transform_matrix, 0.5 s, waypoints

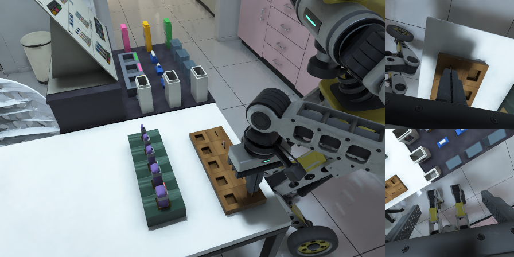R 388 -111 331, 0 0 -100, 0 -100 0, 110. L 307 367 44, 0 0 -100, 95 30 0, 1. Base. Camera 440 732 541, -1 -75 -67, -100 2 -1
right matrix: 1.000 -0.002 0.000 0.388 -0.002 -1.000 0.001 -0.111 0.000 -0.001 -1.000 0.331; gripper: 0.110
left matrix: -0.298 0.955 -0.003 0.307 0.955 0.298 0.000 0.367 0.001 -0.003 -1.000 0.044; gripper: 0.001
base: 0.000 0.000 0.000

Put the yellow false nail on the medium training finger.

right matrix: 1.000 -0.001 -0.001 0.387 -0.001 -1.000 0.001 -0.112 -0.001 -0.001 -1.000 0.331
left matrix: -0.298 0.954 -0.013 0.321 0.954 0.298 -0.007 0.362 -0.003 -0.015 -1.000 0.084; gripper: 0.000
